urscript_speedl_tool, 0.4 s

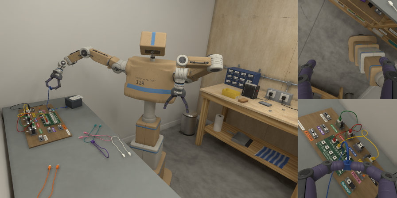R -763 568 1473, -22 75 -62, -97 -23 7, 10, tips 0 -13 130, 0 13 129. L 207 520 1115, 0 100 0, -95 0 30, 126, tips 0 75 146, 0 -74 147. Base. Camera 814, 2 38 92, 100 -6 0

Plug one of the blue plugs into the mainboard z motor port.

speedl(in_tool([-0.064, 0.043, 0.201, -0.58, 0.41, 0.81]), a=5) # right
rq_move(255) # right
set_thumb([0.000, 0.000, 0.000]) # right
set_index([0.000, 0.000, 0.000]) # right
speedl(in_tool([0.000, 0.000, 0.000, 0.00, 0.00, 0.00]), a=5) # left
rq_move(0) # left
set_thumb([0.000, 0.000, 0.000]) # left
set_index([0.000, 0.000, 0.000]) # left
set_base([0.000, 0.000, 0.000])
